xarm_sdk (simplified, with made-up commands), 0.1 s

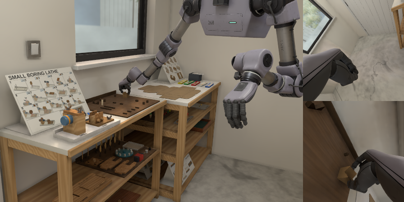R 56 -861 43, -40 -30 -87, 47 -88 9, 15, tips 13 24 124, 22 65 126, 5 43 67, -11 40 59, -27 38 54. L 345 322 213, -3 16 -99, -100 5 4, 0, tips 14 -41 123, 21 -51 125, 5 -50 125, -11 -51 122, -29 -52 109. Base. Camera 1065 841 493, -57 -78 -25, -81 58 4
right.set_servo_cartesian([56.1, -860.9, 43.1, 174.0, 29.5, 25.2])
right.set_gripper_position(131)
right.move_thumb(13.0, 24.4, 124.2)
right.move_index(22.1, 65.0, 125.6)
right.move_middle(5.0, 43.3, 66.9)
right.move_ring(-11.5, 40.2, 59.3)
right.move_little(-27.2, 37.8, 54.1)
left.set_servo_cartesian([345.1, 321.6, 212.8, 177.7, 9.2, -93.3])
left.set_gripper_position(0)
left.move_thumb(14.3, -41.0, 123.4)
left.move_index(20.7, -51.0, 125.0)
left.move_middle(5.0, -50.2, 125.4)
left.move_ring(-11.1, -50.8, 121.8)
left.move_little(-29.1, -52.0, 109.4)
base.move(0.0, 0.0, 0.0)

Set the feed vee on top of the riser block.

right.set_servo_cartesian([55.5, -861.7, 47.6, 173.8, 29.5, 25.0])
right.set_gripper_position(3)
right.move_thumb(17.9, 46.6, 117.9)
right.move_index(20.1, 43.2, 117.0)
right.move_middle(5.0, 43.3, 64.4)
right.move_ring(-11.4, 40.2, 58.4)
right.move_little(-27.2, 38.9, 52.3)
left.set_gripper_position(3)
left.move_thumb(15.1, -43.2, 122.8)
left.move_index(20.7, -48.4, 124.3)
left.move_middle(5.0, -49.4, 125.0)
left.move_ring(-11.4, -50.7, 121.8)
base.move(0.1, 0.1, 0.0)
